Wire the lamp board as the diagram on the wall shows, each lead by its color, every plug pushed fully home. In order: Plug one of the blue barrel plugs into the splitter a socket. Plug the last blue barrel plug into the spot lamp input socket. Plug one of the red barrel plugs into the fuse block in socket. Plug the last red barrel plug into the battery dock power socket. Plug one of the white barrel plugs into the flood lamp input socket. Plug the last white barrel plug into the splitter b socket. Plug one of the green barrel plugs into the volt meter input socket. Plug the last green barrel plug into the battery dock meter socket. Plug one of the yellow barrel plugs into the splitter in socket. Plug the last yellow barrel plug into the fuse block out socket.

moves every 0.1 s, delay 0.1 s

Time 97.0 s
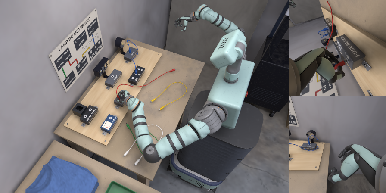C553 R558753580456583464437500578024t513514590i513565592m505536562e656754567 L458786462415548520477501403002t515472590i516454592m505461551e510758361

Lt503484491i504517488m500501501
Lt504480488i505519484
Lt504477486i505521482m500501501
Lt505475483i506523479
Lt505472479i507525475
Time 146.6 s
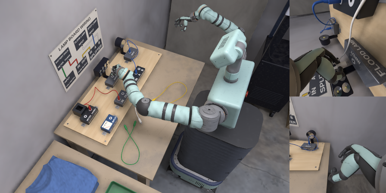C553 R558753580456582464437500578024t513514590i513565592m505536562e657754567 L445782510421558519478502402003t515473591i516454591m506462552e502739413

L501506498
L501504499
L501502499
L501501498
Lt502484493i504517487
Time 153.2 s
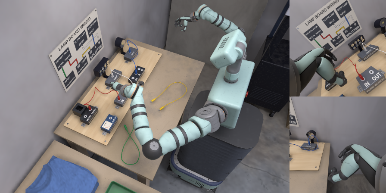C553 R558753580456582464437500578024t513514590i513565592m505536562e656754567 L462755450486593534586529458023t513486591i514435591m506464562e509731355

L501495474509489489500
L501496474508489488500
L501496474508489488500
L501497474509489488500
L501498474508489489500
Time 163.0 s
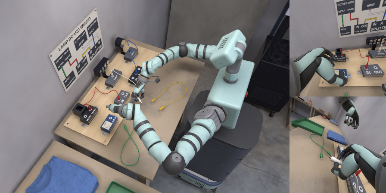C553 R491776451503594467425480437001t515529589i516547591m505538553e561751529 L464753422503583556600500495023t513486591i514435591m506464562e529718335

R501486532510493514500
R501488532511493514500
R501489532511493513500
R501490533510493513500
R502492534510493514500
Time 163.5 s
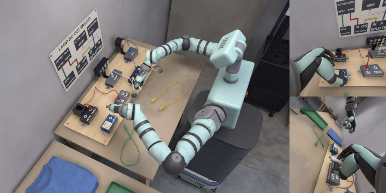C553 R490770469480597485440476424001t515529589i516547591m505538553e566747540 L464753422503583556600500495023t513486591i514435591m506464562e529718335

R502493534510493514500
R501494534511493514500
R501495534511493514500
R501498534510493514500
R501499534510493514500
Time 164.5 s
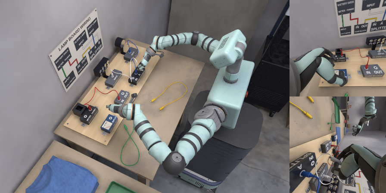C553 R489767505435576508473487405001t515529589i516547591m505538553e586754557 L464753422503583556600500495023t513486591i514435591m506464562e529718335

R501515532511494513500
R501520529508496511500
R501524524505497507500
R501523515
R501516507
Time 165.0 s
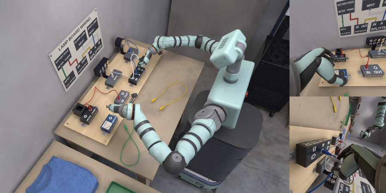C553 R489776522419557511486499401001t515529589i516547591m505538553e595764559 L464753422503583556600500495023t513486591i514435591m506464562e529718335

R502509501
R502503499t504526482i508474473
R501500500
R501499500
hold
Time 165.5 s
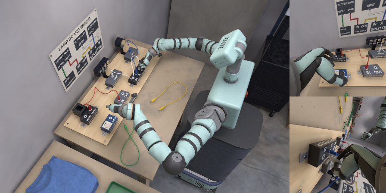C553 R489782525418556511487500401001t515529589i515547591m505538553e596767559 L464753422503583556600500495023t513486591i514435591m506464562e529718335

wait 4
R501499500
hold
hold
hold
R501502501499500498500
R500507501499500495500
R500507501
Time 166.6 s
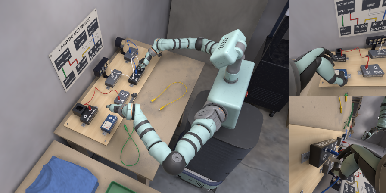C553 R488784525419558511487500401001t515529589i515547591m505538553e596767558 L464753422503583556600500495023t513486591i514435591m506464562e529718335

R501505501
R502504500
R502503500500500500500
hold
hold
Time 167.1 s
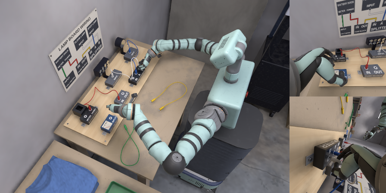C553 R488787525421560510487500401001t514529589i515547591m505538553e595768558 L464753422503583556600500495023t513486591i514435591m506464562e529718335

hold
R501498501
R501495501
R500494500500500500500
R499496498
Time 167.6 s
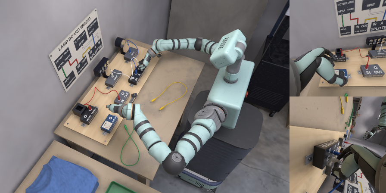C553 R488786525421560511487500401001t514529589i516547591m505538553e595767558 L464753422503583556600500495023t513486591i514435591m506464562e529718335

R499500498
R501502500
R501503500
R501502500
hold
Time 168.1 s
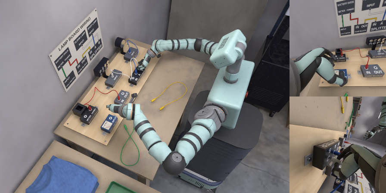C553 R487787524421560510487500401001t514529589i516547591m505538553e594768557 L464753422503583556600500495023t513486591i514435591m506464562e529718335

hold
R502502502
R503504503
R503506504
R503508504t507525484i508474473
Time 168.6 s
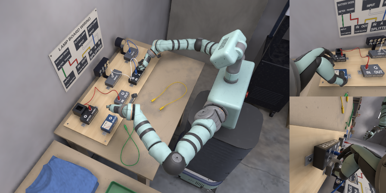C553 R488787524421560510487499401000t512530589i515547591m505538553e594768557 L464753422503583556600500495023t513486591i514435591m506464562e529718335

R503511505
R502514506t507526480i507473476
R502514505
R503511505
R502511504
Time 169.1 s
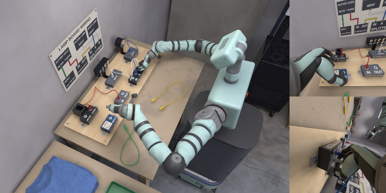C553 R488790525421560510487499401000t511531588i515549591m505538553e595770557 L464753422503583556600500495023t513486591i514435591m506464562e529718335

hold
Rt509524482
hold
hold
R501503501
R502497499
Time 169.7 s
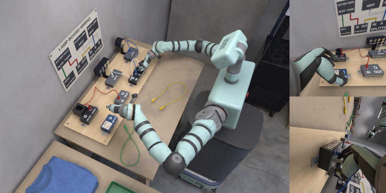C553 R488790525421560510486499401000t509532587i515550591m505538552e595770556 L464753422503583556600500495023t513486591i514435591m506464562e528718335

R502495499
R502495499
hold
R503496499
hold
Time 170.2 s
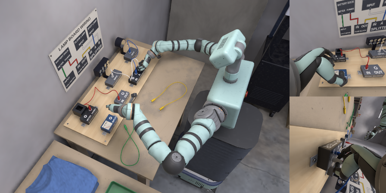C553 R488789525421560511486500401000t512531588i515549592m505538552e595769557 L464753423503583556600500495023t513486591i514435591m506464562e529718335

hold
R502501502t505520487i505477482
R502505504t502507496i502490495
R502503504t500499500i500500501
R502499504t501498501i500501500
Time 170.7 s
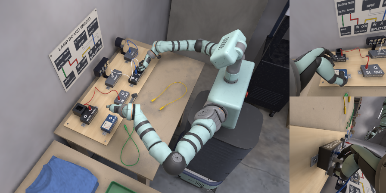C553 R488790525421560510487499401000t511531588i516550592m505538552e595769557 L464753422503583556600500495023t513486591i514435591m506464562e529717335

Rt501498500i499501499
R500499502t501498500i500501499
Rt500495500i499503499m500500501
Rt501490502i499509499m500500502
Rt501489503i498511498m500499508
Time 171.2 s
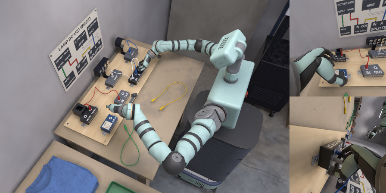C553 R488790526421560511487500401006t512527588i515554592m505538552e595769557 L464753422503583556600500495023t513486591i514435591m506464562e529718335

R506493500t502495501i500504499m500499507
R514484500t501494500i500504500m500500510
R521477502498502499500m500500505
R527472504493507498500t500496500m500500502e521484517
R526473505489510497500
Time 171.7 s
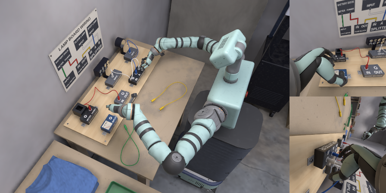C553 R494783527422561511484497401023t513515590i514564591m505537563e600766561 L464753422503583556600500495023t513486591i514435591m506464562e529718335

R521479506487512497500m500500499
R517485507487513496500
R516486508487513496500
R516486508487512496500
R516486509487512497500
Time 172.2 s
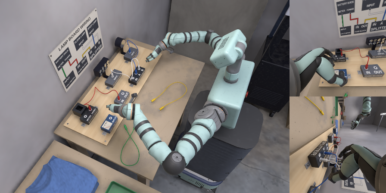C553 R505773530429569514460477411024t513514590i514564591m505537562e611760567 L464753422503583556600500495023t513486591i514435591m506464562e529718335

R516486510487513497500
R516487510487513496500
R515488511487513496500
R515489511487513496500
R515488512487513496500
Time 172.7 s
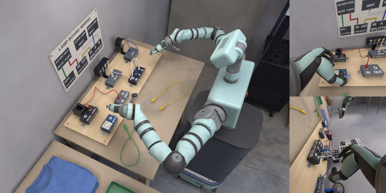C553 R514767536437577512438460432024t513514590i514564591m505537562e621755571 L464753422503583556600500495023t513486591i514435591m506464562e529718335

R515489513487513497500
R515490513486513497500
R515490513486513496500
R515490513487513496500
R515491514487513496500
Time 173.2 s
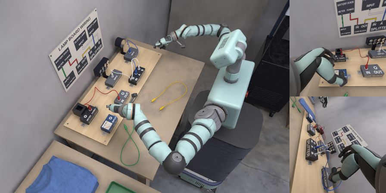C553 R522762543445584506422451461024t513514590i514564591m505537562e631751572 L464753423503583556600500495023t513486591i514435591m506464562e529718335

R515491514487513496500
R515492515487513496500
R515493515487513496500
R515493515487513496500
R515493515488513496500
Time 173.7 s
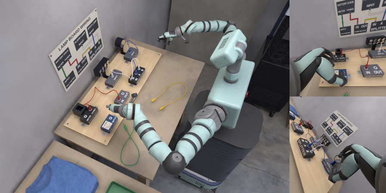C553 R530758551452588497412452494024t513514590i514564591m505537562e641745572 L464753423503583556600500495023t513486591i514435591m506464562e529718335

R515493515487513496500
R514493515487513497500e514489498
R514493515488513497500e512487497
R515494516487513496500e512482496
R515494516487513496500e513481495 Le499500500
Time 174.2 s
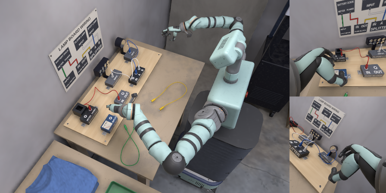C553 R537755559456589486412461527024t513514590i514564591m505537562e649737571 L464753423503583556600500495023t513486591i514435591m506464562e529718335

R516496515487513496500e512483495
R515496516487514496500
R515496516488514496500
R516497516488513496500
R516496516487513496500
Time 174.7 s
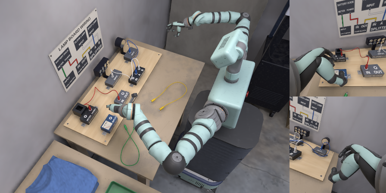C553 R544754567457587476420475554024t513514590i514564591m505537562e656726568 L464753423503583556600500495023t513486591i514435591m506464562e529718335

R516497515487513496500
R517498515488512496500
R518498516490510497500
R518499515493508498500
R517500513496505499500
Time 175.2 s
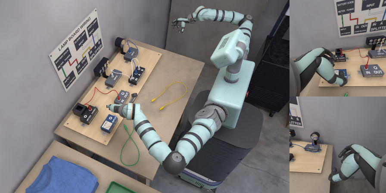C553 R554753576456583465435497576024t513514590i514564591m505537562e661729566 L464753423503583556600500495023t513486591i514435591m506464562e529718335

R512499509498502499500
R506499504
hold
hold
hold
R501498499
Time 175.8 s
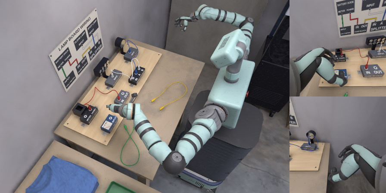C553 R558753580456582464437500578024t513514590i514564591m505537562e664733565 L464753423503583556600500495023t513486591i514435591m506464562e529718335

R501498499
hold
R500498498
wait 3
L501499500
L503502500
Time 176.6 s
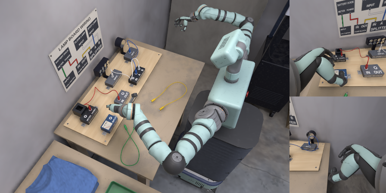C553 R558753579456582464437500578024t513514590i514564591m505537562e664733565 L464753423503583556600500495023t513486591i514435591m506464562e529718335

L505506502500499499500
L508510503500499498500e497510500
L511514504500498498500e496515500
L513517503501496498500e498519497
L514516500501495498500e500522495
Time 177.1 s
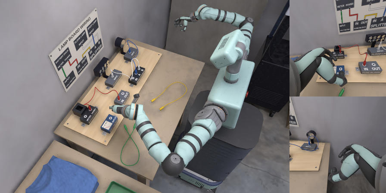C553 R558753580456582464437500578024t513514590i514564591m505537562e664733565 L468759424503583556600497498023t513486591i514435591m506464562e528721335

L514516496502494498500e503524493
L513514492504491499500e507525491
L512511487505489500500e511525489
L510508482505488501500e515524488
L507504478505486502500e517521488
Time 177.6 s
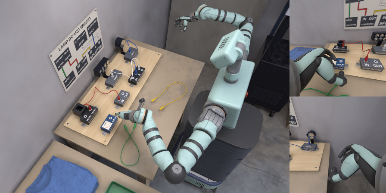C553 R558753579456582464437500578024t513514590i514564591m505537562e664734565 L474767421495579561599495514023t513486591i514435591m506464562e531733330

L506500476505486503500e519517488
L505498476504487504500e518513490
L504497477503488504500e517508491
R501499500 L503497482502491503500e514506492
L502496488501494502500e508501496
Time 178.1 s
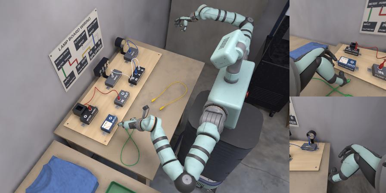C553 R558753579456582464437500578024t513514590i514564591m505537562e664733565 L476767409475573564593499537023t513486591i514435591m506464562e542742323

L501497494e504500497
Le500500500
L501499499
hold
hold
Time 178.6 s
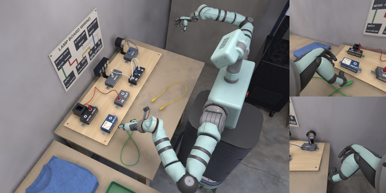C553 R558753580456582464437500578024t513514590i514564591m505537562e664733565 L476766406472572563592500540023t513486591i514435591m506464562e544742322

L500488501
L500482501
L501496499
L502517497
L502532497
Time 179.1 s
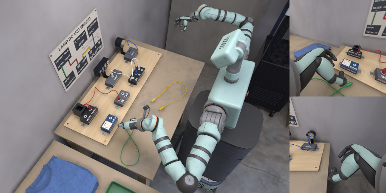C553 R558753580456582464437500578024t513514590i514564591m505537562e664733565 L476764407472572563592500540023t513486591i514435591m506464562e544740322

L501540498
L500542501
L499541504501499500500e501531506
L498536506
L498530507500500500500
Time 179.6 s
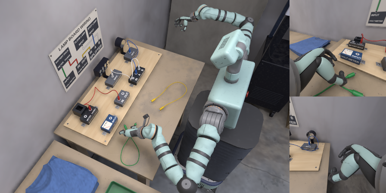C553 R558753580456582464437500578024t513514590i514564591m505537562e664733565 L475787407472572564591500541023t513486591i514435591m506464562e546755324

L498521507
L498514505
L499507503
hold
hold
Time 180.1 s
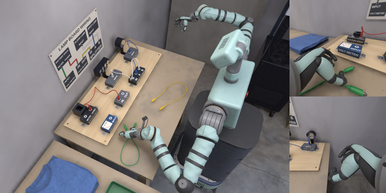C553 R558753580456582464437500578024t513514590i514564591m505537562e664733565 L474796411472572564591500541023t513486591i514435591m506464562e545766328

hold
L497503508500499500500t500495500i500505500
L493508517500498500500
L493512517500497500500t501496500i501505500
L495515512500497500500i501505500
L498512506i501505500
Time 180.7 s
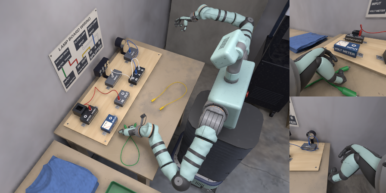C553 R558753580456582464437500578024t513514590i514564591m505537562e664733565 L471799416470572563590500543017t513482591i514440591m506464562e542773333

L501508501t500498500i500505500e500505503
L501503499t500497500i500505500e500500501
Lt500496500i500505500e499500501
Lt501496500i501505500
Lt501496500i501505500
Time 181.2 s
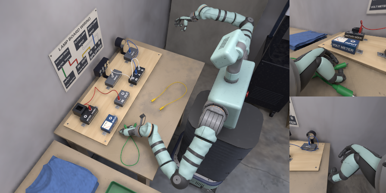C553 R558753580456582464437500578024t513514590i514564591m505537562e664733565 L471804418469572562590500544010t514478591i515448592m506464562e542776336

Lt500496499i500505500
Lt500496499i500505500
Lt500496497i501505497
Lt502484491i504515489m500500498
Lt504474482i506522479m500500497
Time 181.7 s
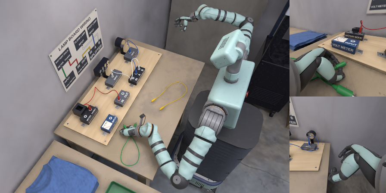C553 R558753580456582464437500578024t513514590i514564591m505537562e664733565 L471804418469572562590500544004t515475591i515453592m506464562e542777336

Lt504472480i506524477
Lt504472480i507526476m500500497
Lt505471479i507526475
Lt504475483i506525478m500500497
Lt503479487i505523482
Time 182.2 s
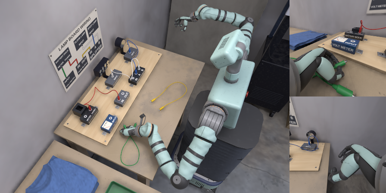C553 R558753580456582464437500578024t513514590i514564591m505537562e664733565 L471804418469572562590500544001t515471589i515453592m506464558e542777336

Lt503483490i505520485m500500497
Lt502486493i504516489
L501493500499500501500t502487493m500500498
L500481500498501501500m500500498
L499475500494503501500
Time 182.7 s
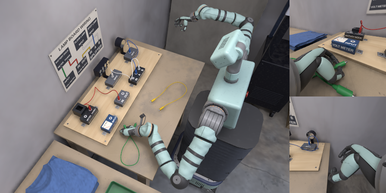C553 R558753580456582464437500578024t513514590i514564591m505537562e664733565 L471803418469572562590500544001t515472590i515453592m506464554e541776336

L499475500488506501500e482477499
L499478501485508502500t502483491i504517487m500499499e480475500
L498482501485508503500t503480489i505519485e482478502
L498484501484508502500t503479487i505520483
L498485501484508502500
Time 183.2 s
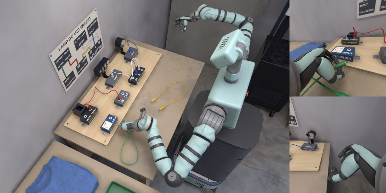C553 R558753580456582464437500578024t513514590i514564591m505537562e664733565 L470792418472583549594512533002t515473590i516454592m506463553e533766335

L498486501484508502500
L498486501484508502500
L497486502485508502500
L496486502485508503500
L497487502484507503500
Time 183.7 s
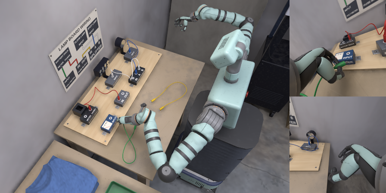C553 R558753580456582464437500578024t513514590i514564591m505537562e664733565 L468785418474593526596523513002t515473590i516454592m506463552e525757339

L497488502484507502500
L496487503484508502500
L495487503484508502500
L495488504485508502500
L495488504485508502500
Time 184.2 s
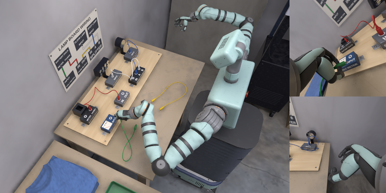C553 R558753580456582464437500578024t513514590i514564591m505537562e664733565 L466779419472596503596528493002t515473590i516454592m506463552e518753344

L494488504484508503500
L494489504484508503500
L494490504485508502500
L493491504485508502500
L492492504484507503500
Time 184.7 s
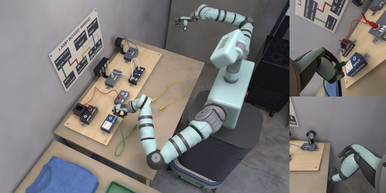C553 R558753580456582464437500578024t513514590i514564591m505537562e664733565 L462773421465591477591526468002t515473590i516454592m506463552e513750351

L491492505484507503500
L491494506484508502500
L491496506484508502500
L491498505485508503500
L490500505485508503500
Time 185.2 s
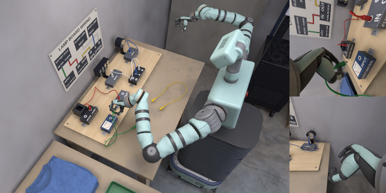C553 R558753580456582464437500578024t513514590i514564591m505537562e664733565 L456770424457579456584517449002t515473590i516454592m506463552e508749358

L491504506484508502500
L491508506484508502500
L491514505487507503500
L492520504490505502500
L495522502494503501500t503479488i505521482
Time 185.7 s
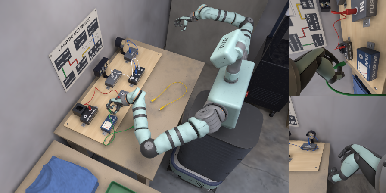C553 R558753580456582464437500578024t513514590i514564591m505537562e664733565 L450774427446562443575504434002t515473590i516454592m506463552e506751364

L498519501
L499512500500501500500
L500506499
hold
hold
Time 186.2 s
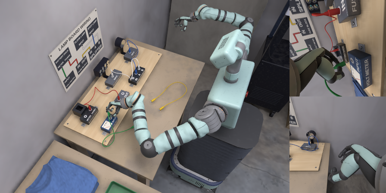C553 R558753580456582464437500578024t513514590i514564591m505537562e664734565 L448783428444558441573501431002t514473590i516454592m506463552e507755366

hold
L502503499496500504500e499501504
L502507499493500507500
L501507499
L501506499
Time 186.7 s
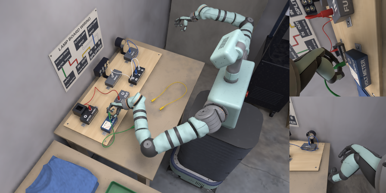C553 R558753580456582464437500578024t513514590i514564591m505537562e664733565 L448784428441552438573501431002t514473590i516454592m506463552e506755367

L501504499
L501503499
L501503499500500500500t504477485i506523478
Lt505474483i507524475
Lt506472480i508526472
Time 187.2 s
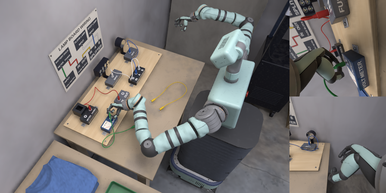C553 R558753580456582464437500578024t513514590i514564591m505537562e664733565 L448786428440550438573502431002t514472590i515454592m506463552e507757367

Lt506472479i508526471
L501501498
L501497499
L501494499
L502494499t506473481i508526473
